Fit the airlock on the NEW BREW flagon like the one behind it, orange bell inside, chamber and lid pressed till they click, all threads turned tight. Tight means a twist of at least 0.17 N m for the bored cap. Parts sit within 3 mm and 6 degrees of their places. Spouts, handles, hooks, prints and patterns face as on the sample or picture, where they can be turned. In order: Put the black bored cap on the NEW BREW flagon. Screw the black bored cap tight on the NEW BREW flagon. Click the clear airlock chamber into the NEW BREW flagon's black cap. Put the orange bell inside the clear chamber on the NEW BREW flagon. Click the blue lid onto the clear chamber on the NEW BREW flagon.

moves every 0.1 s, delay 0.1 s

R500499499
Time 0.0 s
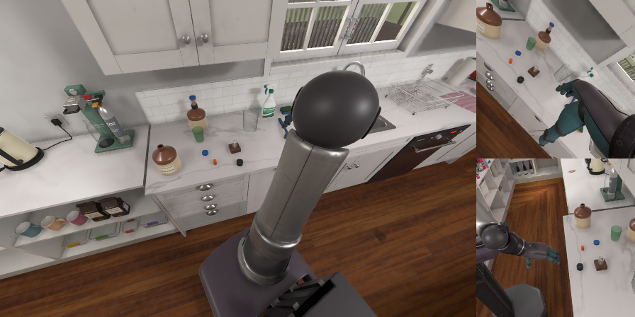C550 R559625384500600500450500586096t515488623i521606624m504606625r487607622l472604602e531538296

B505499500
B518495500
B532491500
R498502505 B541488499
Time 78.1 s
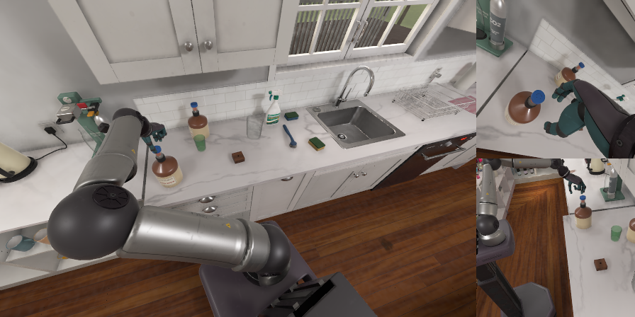C550 R413634378500600500489500599053t515513625i524581625m506581626r490540566l479539560e452564270

done
